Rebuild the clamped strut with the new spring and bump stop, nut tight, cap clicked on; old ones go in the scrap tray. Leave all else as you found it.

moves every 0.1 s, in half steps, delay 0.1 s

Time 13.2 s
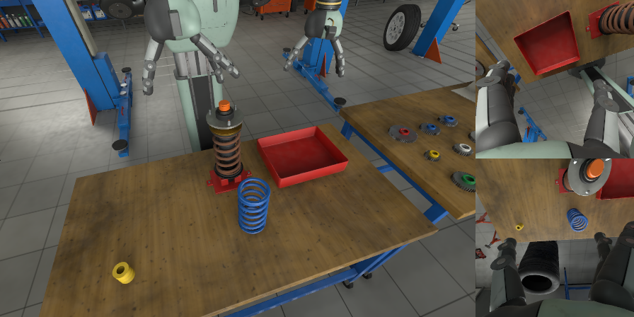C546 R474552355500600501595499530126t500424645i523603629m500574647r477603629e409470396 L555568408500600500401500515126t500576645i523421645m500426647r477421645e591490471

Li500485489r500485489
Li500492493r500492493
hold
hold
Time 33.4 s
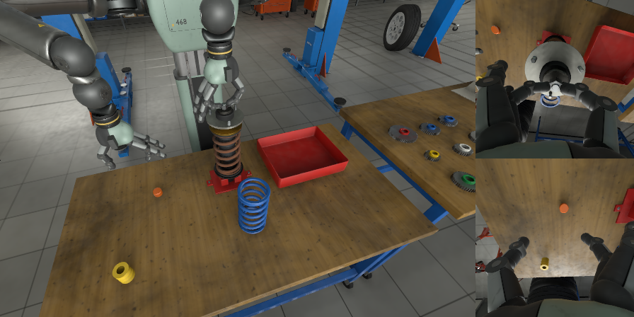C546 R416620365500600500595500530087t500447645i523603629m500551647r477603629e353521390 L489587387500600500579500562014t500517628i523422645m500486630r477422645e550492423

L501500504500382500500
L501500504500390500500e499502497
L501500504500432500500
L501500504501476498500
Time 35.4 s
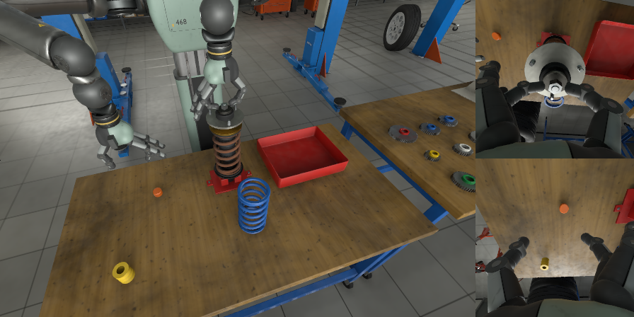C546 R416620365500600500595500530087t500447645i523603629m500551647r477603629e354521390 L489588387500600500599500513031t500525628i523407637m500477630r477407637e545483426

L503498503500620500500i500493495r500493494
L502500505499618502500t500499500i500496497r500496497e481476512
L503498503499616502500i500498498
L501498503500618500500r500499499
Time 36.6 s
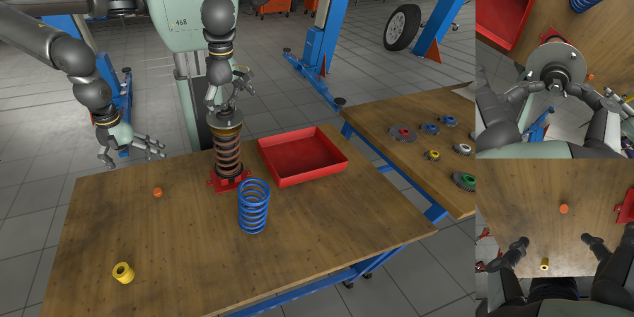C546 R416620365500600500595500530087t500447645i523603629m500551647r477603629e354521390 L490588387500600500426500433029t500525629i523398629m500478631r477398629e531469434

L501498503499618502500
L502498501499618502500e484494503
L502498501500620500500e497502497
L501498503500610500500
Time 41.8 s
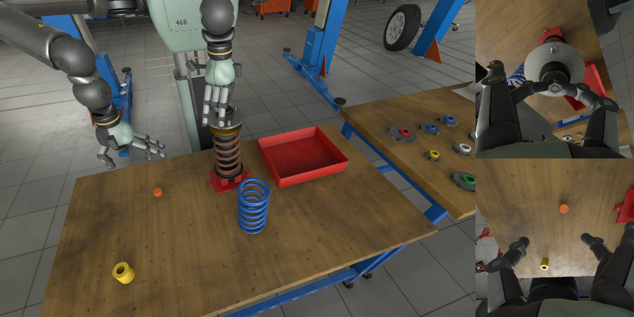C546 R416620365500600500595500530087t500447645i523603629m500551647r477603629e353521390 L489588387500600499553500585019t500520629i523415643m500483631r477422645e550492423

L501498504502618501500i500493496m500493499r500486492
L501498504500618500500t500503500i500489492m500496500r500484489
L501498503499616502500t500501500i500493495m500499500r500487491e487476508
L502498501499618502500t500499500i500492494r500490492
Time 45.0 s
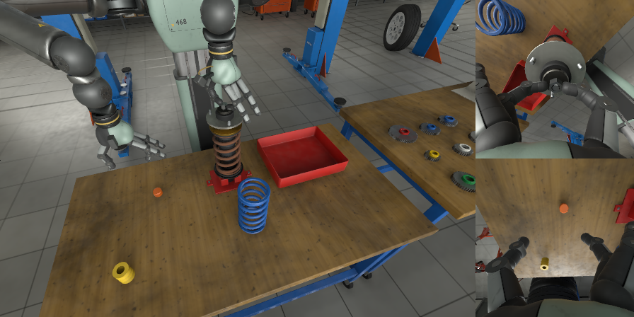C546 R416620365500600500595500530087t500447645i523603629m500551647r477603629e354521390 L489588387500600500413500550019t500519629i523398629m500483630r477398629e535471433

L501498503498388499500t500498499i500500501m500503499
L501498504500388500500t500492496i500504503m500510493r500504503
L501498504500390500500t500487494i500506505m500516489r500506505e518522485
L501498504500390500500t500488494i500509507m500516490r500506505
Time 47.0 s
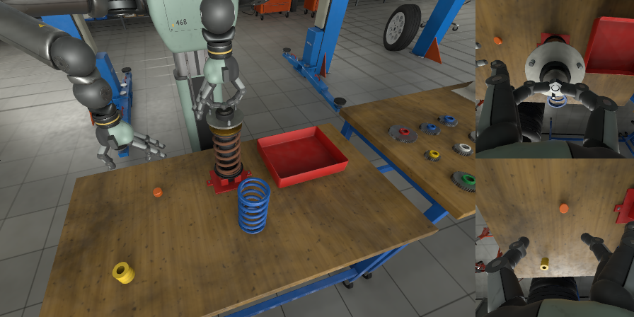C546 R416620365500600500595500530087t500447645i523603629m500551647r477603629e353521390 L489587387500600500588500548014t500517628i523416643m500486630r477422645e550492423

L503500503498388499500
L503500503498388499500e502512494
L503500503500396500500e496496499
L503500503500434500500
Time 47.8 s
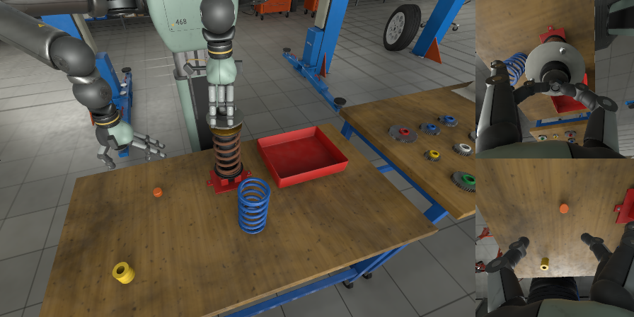C546 R416620365500600500595500530087t500447645i523603629m500551647r477603629e354521390 L489587387500600499505501600014t500517628i523416643m500486630r477422645e550492423

L501500504500508500500t500497499i500498499m500505498
L501500504502508501500t500501500i500499500m500501500
L501500503502514501500m500499500e493494502
L501500503500552500500t500501500
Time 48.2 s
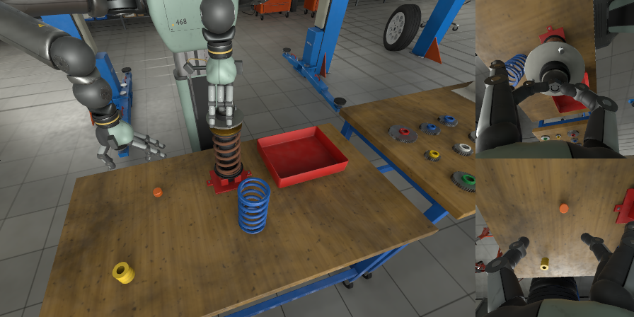C546 R416620365500600500595500530087t500447645i523603629m500551647r477603629e353521390 L489587387500600500510500600016t500518628i523416643m500485630r477422645e550491423

L501498503500594500500t500501500
L501498503500614500500t500503500i500497498m500497500r500495498e485476507
L501498503500616500500t500507500i500492495m500493500r500489494
L501498504499616502500t500507500i500489493m500493500r500486492
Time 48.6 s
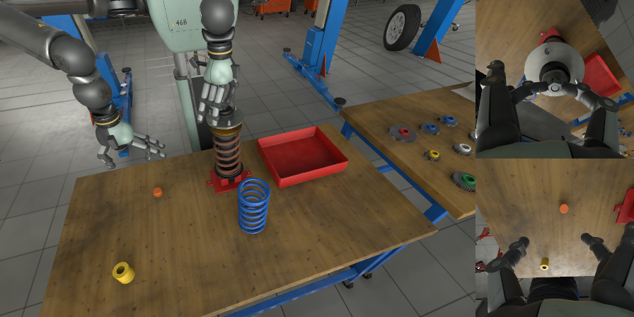C546 R416620365500600500595500530087t500447645i523603629m500551647r477603629e353521390 L489588387500600500562500578019t500520629i523416643m500483630r477421645e548488424

L501498504499620502500t500504500i500491493r500487492e484474509
L503498503500618500500t500501500m500499500r500488492
L501498503500620500500i500496497r500490493
L501498503500616500500t500499501i500489491r500493494e480478510
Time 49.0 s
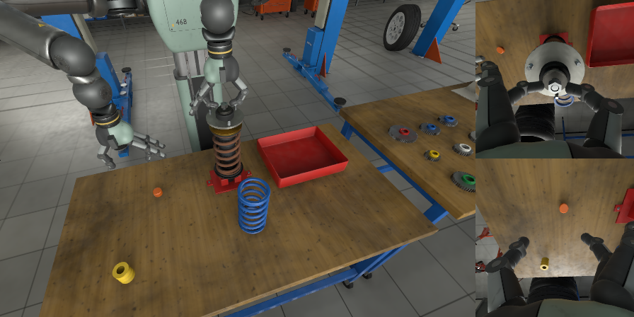C546 R416620365500600500595500530087t500447645i523603629m500551647r477603629e354521390 L489587387500600500600500490031t500525628i523408638m500477630r477403634e544481427

L503498503500616500500
L502498505500618500500i500493494r500498498e477476511
L501498503502618501500
L501498503502620501500e474476512
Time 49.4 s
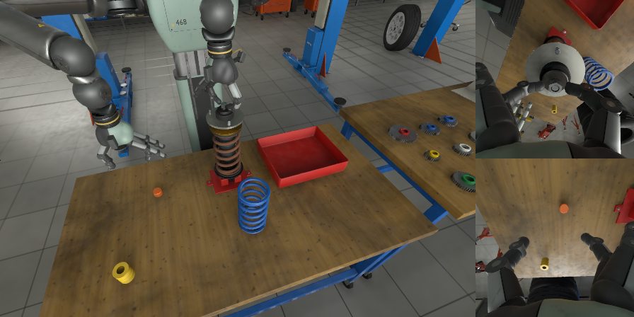C546 R416620365500600500595500530087t500447645i523603629m500551647r477603629e354521390 L489587387500600500557500418030t500524629i523398630m500477630r477398630e540476430

L501498503499618502500
L503498503499618502500e474478512
L503498503500618500500
L501498503500618500500
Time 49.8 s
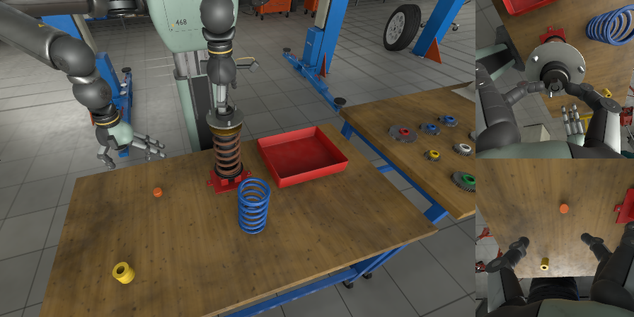C546 R416620365500600500595500530087t500447645i523603629m500551647r477603629e354521390 L489587387500600500472500404030t500524629i523397629m500477630r477398629e534470433

L501500503499618502500e470482513
L502500501499620502500
L504498501500620500500
L501498503500618500500
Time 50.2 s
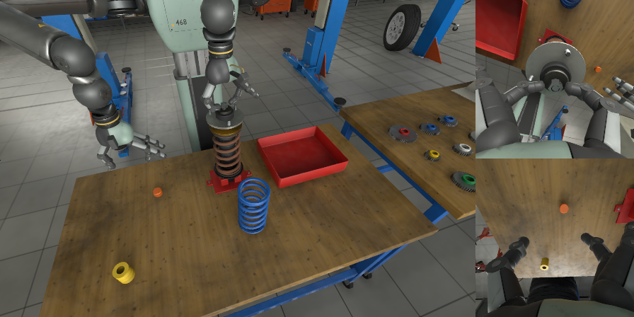C546 R416620365500600500595500530087t500447645i523603629m500551647r477603629e354521390 L489588387500600500413500451030t500524629i523397629m500477630r477398629e530467435

L501498503500616500500e485496501
L501498503500616500500e499502496
L502498501502608501500
L502498501500570500500
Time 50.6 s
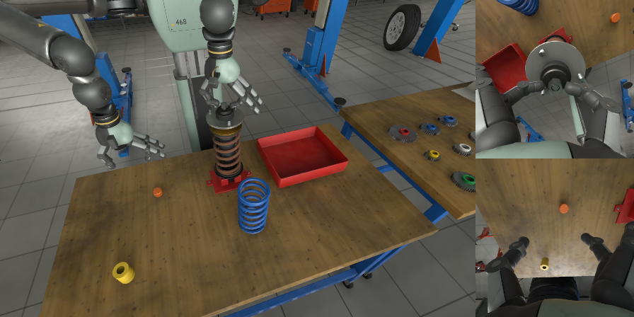C546 R416620365500600500595500530087t500447645i523603629m500551647r477603629e354521390 L489587387500600500411500545030t500524629i523397629m500477630r477398629e526465437

L501498503
hold
hold
L501498504501518503500t500499500m500501500e519512490
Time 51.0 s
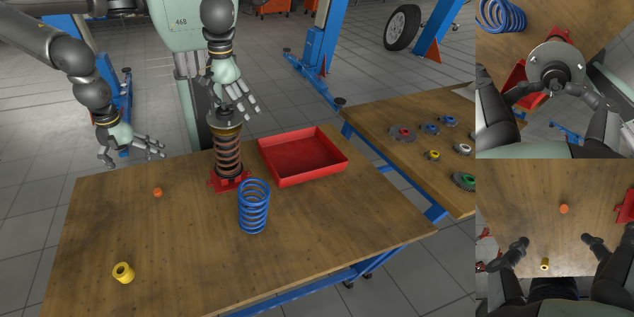C546 R416620365500600500595500530087t500447645i523603629m500551647r477603629e354521390 L490587387501600500422501562030t500524629i523397629m500477630r477398629e525465437

L501500504502534501500t500495500m500505500e529518485
L501500503500524500500e524518485
L499500502498498499500m500505501e522518487
L499498504500454500500t500497500m500505500e540530478
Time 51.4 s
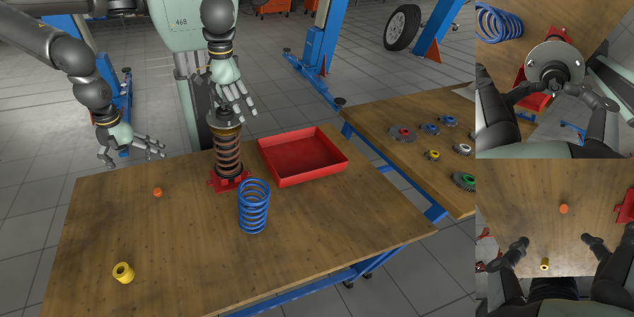C546 R416620365500600500595500530087t500447645i523603629m500551647r477603629e354521390 L489588387500600500432500573023t500521629i523397629m500481630r477398629e529467435

L502498505500410500500t500497500m500505500
L503498503500390500500t500497500m500501500
L501500504500388500500t500501499m500501499
L500500506498386499500t500496497i500501501m500508496r500502502
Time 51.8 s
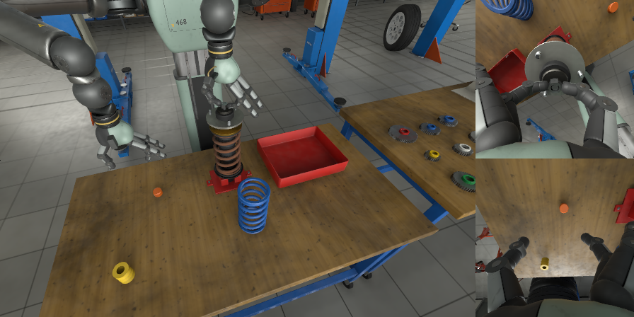C546 R416620365500600500595500530087t500447645i523603629m500551647r477603629e354521390 L489587387500600500402500517018t500519630i523397629m500483631r477398629e539474431

L501500504498386499500t500492495i500504504m500516491r500506505e517524487
L501498504500386500500t500488493i500508506m500520487r500506505
L499496504500388500500i500507506m500518489r500506505
L499496504500386500500t500488494i500506505m500519489r500506505
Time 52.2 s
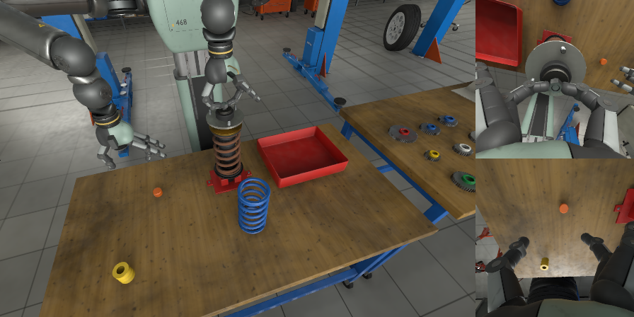C546 R416620365500600500595500530087t500447645i523603629m500551647r477603629e353521390 L489588387500600500416500446015t500518628i523402633m500485630r477402633e542478429

L499496502500386500500i500507505r500507505e511522487
L501496503500386500500r500507505
L501498504501386498500t500488493r500506504
L501498504501386498500i500504503m500519488r500506504
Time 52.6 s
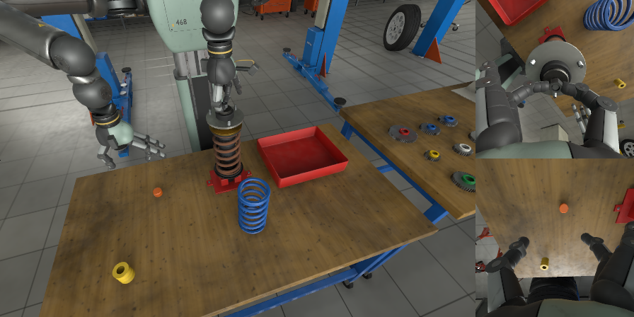C546 R416620365500600500595500530087t500447645i523603629m500551647r477603629e353521390 L489587387500600500495500400015t500518629i523411639m500486631r477410639e547485426

L501498504500388500500i500505503e508520490
L501498503498388499500i500503502e504510495
L502498505498386499500i500500499r500501500
L502498505498386499500i500501500e507520492
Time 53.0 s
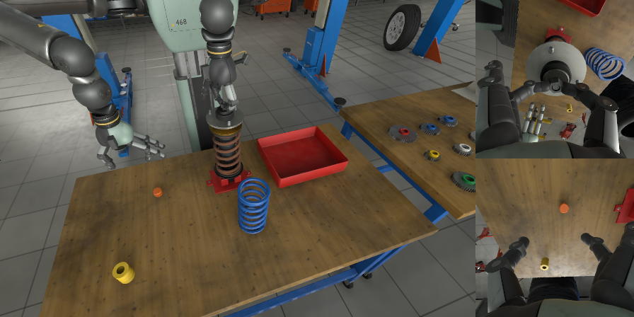C546 R416620365500600500595500530087t500447645i523603629m500551647r477603629e353521390 L489587387500600500563500422014t500518629i523415642m500486631r477415642e548487425

L502498505500386500500
L501496504500386500500i500505502r500503501e503518492
L501496504500388500500e496500499
L501496504498388499500i500505502r500504502
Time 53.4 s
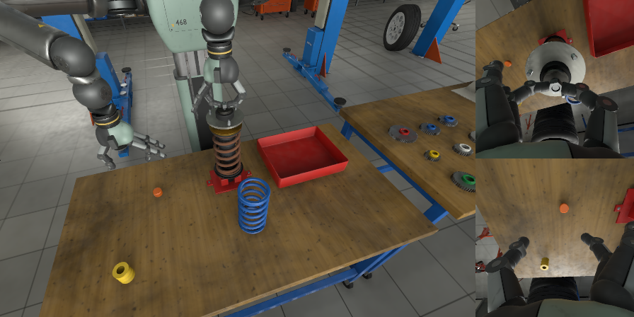C546 R416620365500600500595500530087t500447645i523603629m500551647r477603629e353521390 L489587387500600500600500497014t500518629i523416642m500486630r477416643e550492423

L500496506498386499500i500504502r500504502e496498499
L500496506500386500500e496494501
L500496506500388500500
L500496506500386500500e505518493
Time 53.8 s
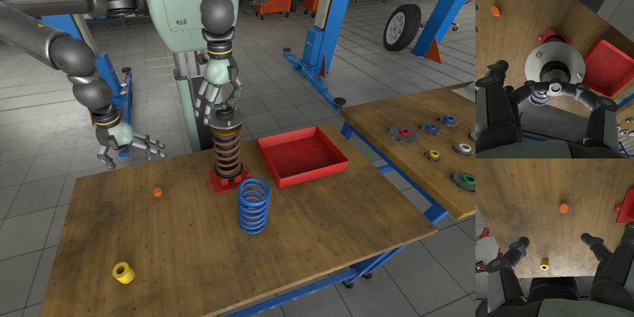C546 R416620365500600500595500530087t500447645i523603629m500551647r477603629e353521390 L489587387500600500570500572014t500517628i523422645m500486630r477421645e550491423

L500496506500394500500
L500498506500432500500
hold
hold
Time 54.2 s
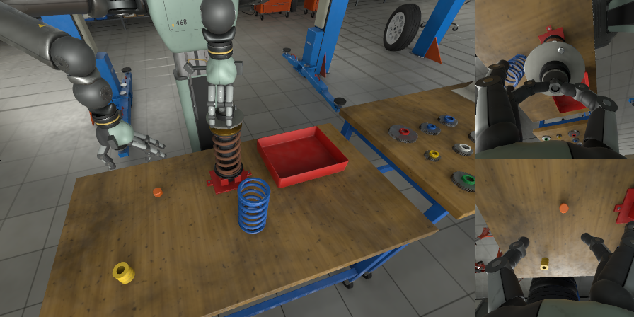C546 R416620365500600500595500530087t500447645i523603629m500551647r477603629e353521390 L489587387500600500506500600014t500517628i523423645m500486630r477422645e551495422

hold
L498496506500506500500t500494497m500510495
L498496506500510500500t500501500m500501500
Lm500501500
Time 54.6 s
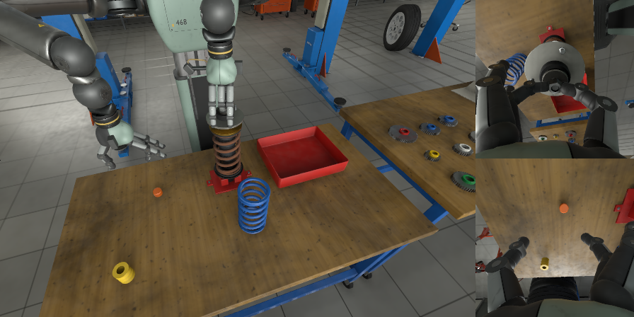C546 R416620365500600500595500530087t500447645i523603629m500551647r477603629e353521390 L489587387500600500507500600015t500518629i523423645m500485631r477422645e551495422

L499498504500514500500t500501500m500500499
L501500504500552500500t500501500m500500499
L501500504500592500500t500501500m500500499e489478507
L501498504500610500500t500505500i500498499m500496500r500498499
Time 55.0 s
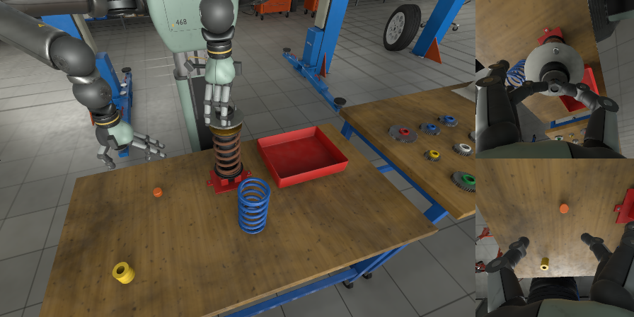C546 R416620365500600500595500530087t500447645i523603629m500551647r477603629e353521390 L489587387500600500543500590018t500519629i523423645m500483631r477422645e550492423

L501498503500614500500t500507500i500487493m500493499r500487493
L503498503499616502500t500507500i500483491m500493499r500484491e488478509
L503498503499616502500t500503500i500484490m500496500r500485491
L503498503500614500500t500500501i500488491m500499500r500489492
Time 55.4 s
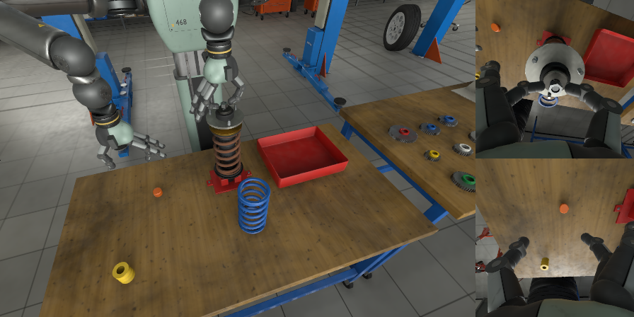C546 R416620365500600500595500530087t500447645i523603629m500551647r477603629e353521390 L489587387500600500593500538031t500525629i523408638m500477630r477409638e548488424

L501500503500616500500t500499500i500496496m500501500r500492493e483476507
L501498503500616500500
L501498504500606500500i500496497
L502498505500568500500i500495496r500495496
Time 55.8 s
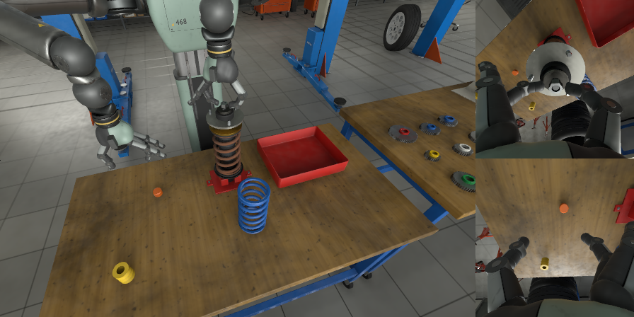C546 R416620365500600500595500530087t500447645i523603629m500551647r477603629e354521390 L489587387500600500585500447030t500524628i523405636m500477630r477403634e545482427

L501498503500524500500
Li500496497
Li500496496r500497497
L503498503500500500500t500499500i500496496m500501500
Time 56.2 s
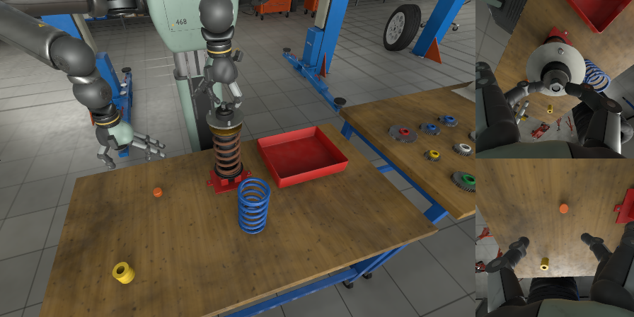C546 R416620365500600500595500530087t500447645i523603629m500551647r477603629e354521390 L489587387500600500578500438030t500524629i523401633m500477630r477399631e544482427

L504498501500508500500t500495500m500505500
L504498501500514500500e495494502
L502498501m500505500
L501498503499492502500t500497500m500505500
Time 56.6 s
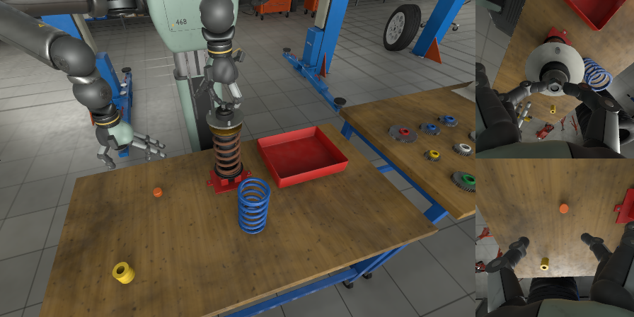C546 R416620365500600500595500530087t500447645i523603629m500551647r477603629e354521390 L489587387501600500574500433021t500520629i523398629m500482630r477401632e544481427

L499498502499450502500t500497500m500505500
L501500503500408500500t500497500m500505500e508522488
L501500503501386498500t500501500m500501500
L502498501498384499500t500497498i500502502m500507496r500498498
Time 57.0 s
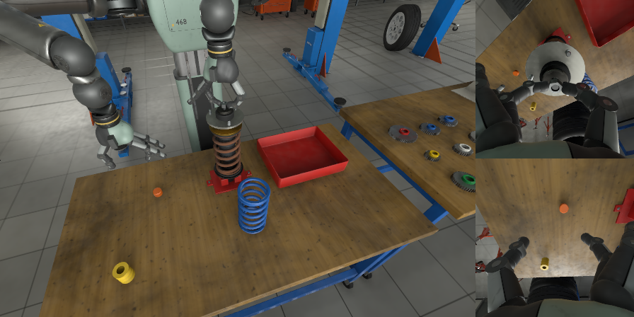C546 R416620365500600500595500530087t500447645i523603629m500551647r477603629e354521390 L489587387500600500599500484017t500519629i523398629m500485631r477401632e546484426

L502500501498384499500t500492495i500505504m500515491r500501501e512526490
L503500503500384500500t500488493i500506505m500519488r500504503
L503498503500384500500i500506505r500506505
L503496503500392500500t500488494i500506505m500519489r500506505e507520492
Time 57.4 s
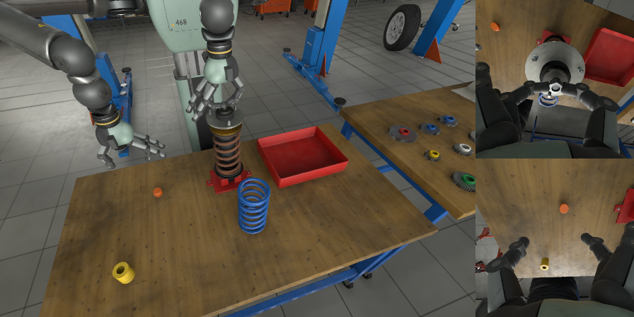C546 R416620365500600500595500530087t500447645i523603629m500551647r477603629e353521390 L489587387500600500576500565014t500518628i523403634m500486630r477405635e549490424

L501496503500432500500i500507505r500507505
L501494504i500507504r500504503
L501496504500496500500i500507504r500502501
Li500507504
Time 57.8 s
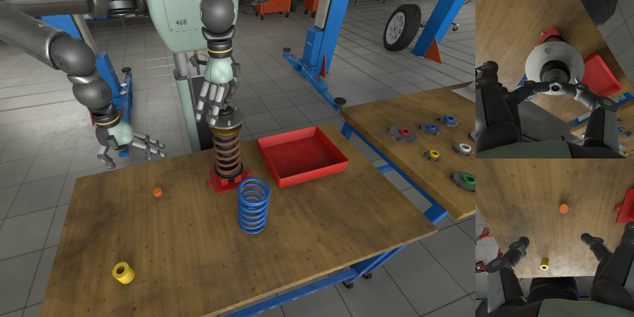C546 R416620365500600500595500530087t500447645i523603629m500551647r477603629e353521390 L489586387500600500553500585014t500517628i523411639m500486630r477411640e550491423

L501498503i500507504
Li500507504r500503502
R503496503 L501496503t500490495i500507503m500517490r500505503
R511486506 L501490503t500492496m500514492r500504502
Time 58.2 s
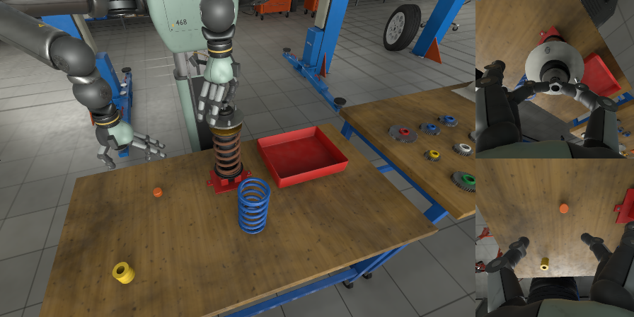C546 R416620365500600500595500530087t500447645i523603629m500551647r477603629e353521390 L489586387500600500553500585014t500517628i523419643m500486630r477413641e550491423

R520472509 L501480503t500493497m500512494
R541448515e528462487 L503468503t500495498m500511495r500502501e493472513
R558426521e542440483 L508458503m500509496r500503501e492456523
R570410523e554422485 L528458499t500496498e506464525
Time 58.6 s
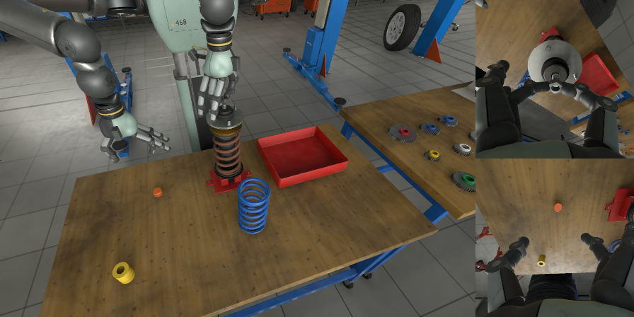C546 R422612367500600500595500530087t500447645i523603629m500551647r477603629e356517388 L489581386500600500553500585014t500518629i523423645m500486630r477417643e550488425

R578402526500502500500e564414489 L553470495500498500500m500508496r500503501e527482527
R582398527e566408498 L581504489500496500500r500504501e546506521
R582398527e566412505 L602540483500496500500t500496498m500507496e557526514
R582398527e571410515 L611564480500496500500e560540511
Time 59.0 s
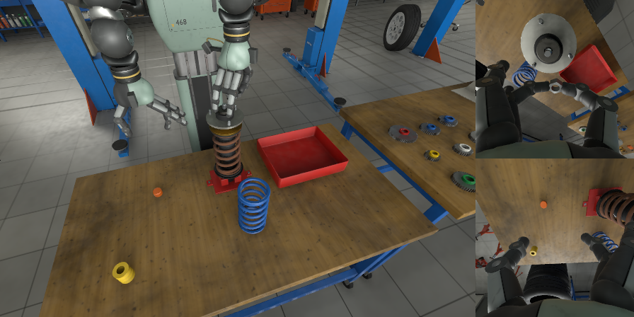C546 R441589373500600500596500530087t500447645i523603629m500551647r477603629e372494387 L505581384500600500551500586014t500518629i523423645m500486631r477422645e558485432

R584400528e572420517 L611576480498494499500t500497498e563554508
R585404528e574422524 L608578483498494499500
R588406532e578426530 L608578483500494500500
R592410533e581440529 L609578482497494501500m500506497
